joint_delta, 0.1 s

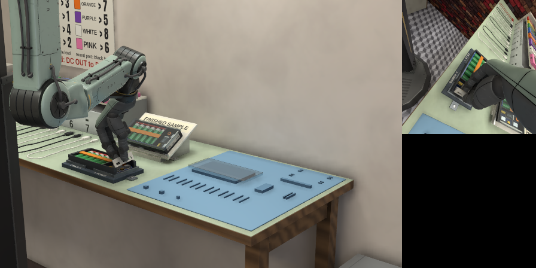R joints -79 -8 110 18 -89 -74, 98 347 57, 30 -2 -95, -84 46 -28, 0, tips 19 48 148, 31 65 150, 8 65 149, -14 51 67. Torso joints 800. Camera 739 -1201 596, -25 93 -28, 96 26 0

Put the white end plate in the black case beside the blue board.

R504507492505487510500t502518493i498492497m499493497r500500500
